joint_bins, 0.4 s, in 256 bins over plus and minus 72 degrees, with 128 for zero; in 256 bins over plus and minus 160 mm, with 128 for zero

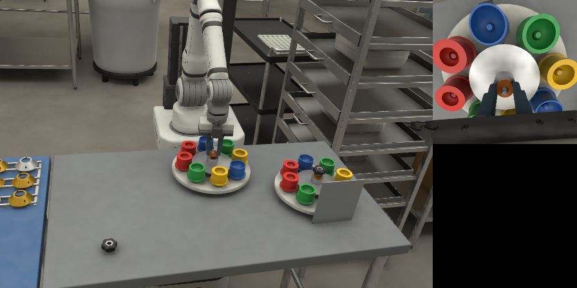R joints -3 2 134 0 44 9, 395 21 94, 0 0 -100, 11 99 0, 25. Torso joints 470. Base. Camera 1642 -316 912, -82 23 -52, 21 97 10

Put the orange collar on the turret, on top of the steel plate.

128 129 129 128 126 128 41 128 128 128 128
